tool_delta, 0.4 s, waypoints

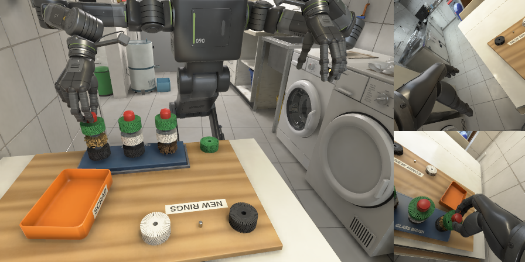R -270 254 528, 0 100 1, -1 1 -100, 20, tips 17 30 124, 23 65 125, 6 65 125, -10 41 58, -22 41 52. L 315 162 622, 0 100 0, -20 0 98, 96, tips 15 12 123, 21 -106 124, 4 -106 125, -13 -107 122, -28 -104 102. Base. Camera 421, 0 49 87, 100 -1 0

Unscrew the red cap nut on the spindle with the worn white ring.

R499500500500500423485t498513496i499494499m500495499r499503498l500500500 L500500500
